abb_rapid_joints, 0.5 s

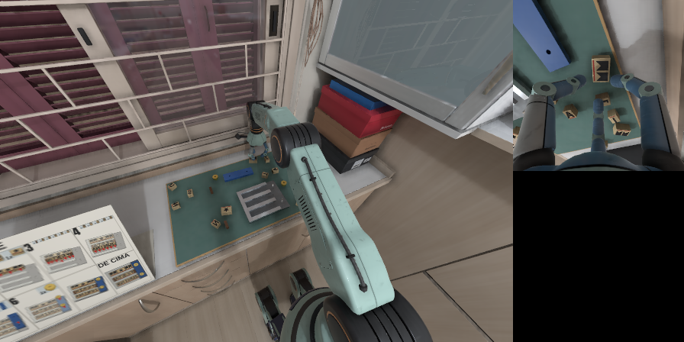R joints 7 55 45 2 70 47, 650 -82 67, 0 0 -100, 58 -82 0, 43, tips 0 -30 147, 25 15 146, -25 14 146. Torso joints 188. Base. Camera 49 179 685, 60 -26 -75, -40 -92 0
MoveAbsJ [7.1,55.0,45.0,1.6,69.6,47.1], vmax, fine, tool0;
g_MoveTo 42.5;
Set_thumb [0.0,-29.6,146.7];
Set_index [25.3,14.5,146.4];
Set_middle [-25.3,14.4,146.4];
Set_torso [188.2];
Set_base [0.0,0.0,0.0];

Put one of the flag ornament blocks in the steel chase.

MoveAbsJ [6.8,57.6,42.3,1.6,69.5,46.9], vmax, fine, tool0;
g_MoveTo 46.7;
Set_thumb [0.0,-31.6,146.8];
Set_index [27.3,15.5,146.4];
Set_middle [-27.3,15.4,146.4];
